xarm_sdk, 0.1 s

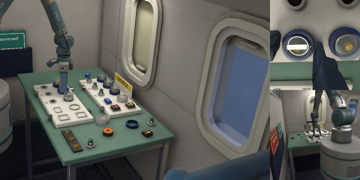R 453 103 41, 0 0 -100, 32 95 -1, 63. Base. Camera -18 -1403 755, 47 78 -41, 88 -47 9
arm.set_servo_cartesian([452.8, 103.5, 40.6, -179.7, -0.1, 161.2])
arm.set_gripper_position(598)
base.move(0.0, 0.0, 0.0)

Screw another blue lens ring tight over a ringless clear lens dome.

arm.set_servo_cartesian([436.0, 103.7, 40.2, -180.0, -0.2, 192.2])
